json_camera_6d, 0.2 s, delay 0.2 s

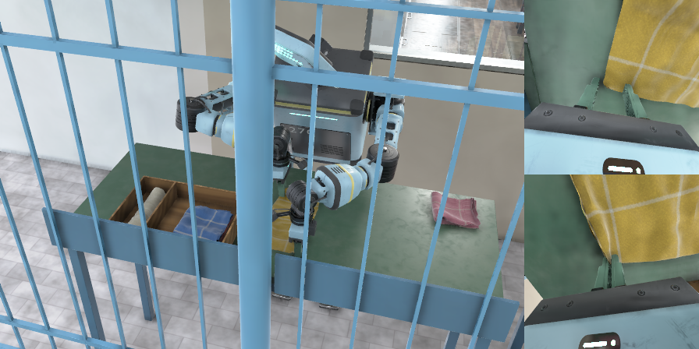R 70 61 1897, 8 83 55, -27 55 -79, 3. L 115 227 1687, 1 80 60, 27 -58 77, 43. Base. Camera 1170, 0 -82 -58
{"right": {"position": [0.070, 0.061, 1.897], "rotation": [0.960, 0.089, -0.266, -0.270, 0.550, -0.790], "gripper": 0.003}, "left": {"position": [0.115, 0.227, 1.687], "rotation": [-0.963, -0.155, 0.220, 0.269, -0.584, 0.766], "gripper": 0.043}, "base": [0.000, 0.000, 0.000]}

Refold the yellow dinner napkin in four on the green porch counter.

{"right": {"position": [0.070, 0.061, 1.897], "rotation": [0.960, 0.089, -0.267, -0.270, 0.551, -0.790], "gripper": 0.000}, "left": {"position": [0.115, 0.230, 1.689], "rotation": [-0.963, -0.155, 0.221, 0.269, -0.584, 0.766], "gripper": 0.038}, "base": [0.000, 0.000, 0.000]}
